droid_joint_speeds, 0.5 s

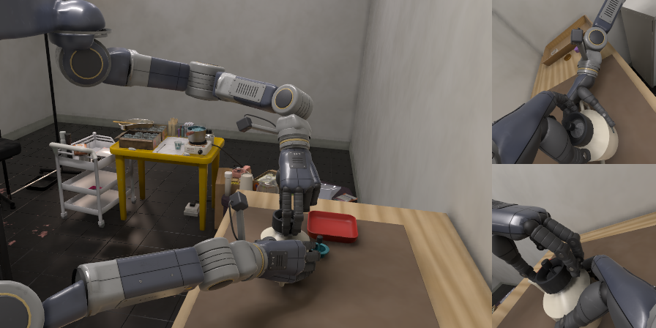R joints 28 42 -82 73 81 -15 32, 554 97 924, -6 91 -42, 100 7 1, 94, tips 15 -7 124, 21 103 125, 4 100 127, -13 97 123, -28 99 105. L joints 37 78 -87 72 104 -63 -47, 553 104 983, 0 1 -100, -25 97 1, 70, tips 15 -3 124, 24 -88 126, 6 -87 125, -10 -41 60, -22 -40 54. Torso joints 629. Base. Camera 579 -669 1388, -14 92 -36, 99 16 5

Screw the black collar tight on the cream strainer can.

[0.00, 0.00, 0.00, 0.00, -0.01, 0.00, 0.02, 0.18, 0.000, 0.000, 0.000, 0.000, 0.000, 0.000, 0.000, 0.000, 0.000, 0.000, 0.000, 0.000, 0.000, 0.000, 0.000, 0.10, 0.20, -0.32, 0.61, -1.15, 0.39, 2.37, 0.29, 0.000, -0.004, 0.000, 0.000, 0.000, 0.000, 0.000, 0.000, 0.000, 0.000, 0.000, 0.005, -0.001, 0.000, 0.005, -0.002, 0.000, 0.000, 0.000]
